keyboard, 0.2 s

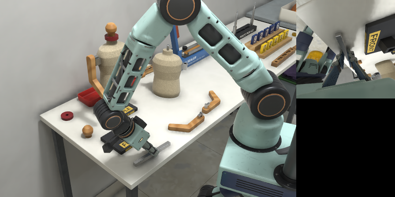R 17 775 855, 43 81 39, -67 0 74, 13. Camera 799, 0 55 83, 100 -1 0

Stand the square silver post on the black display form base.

> a4 r19 w5 k1 j1 x12
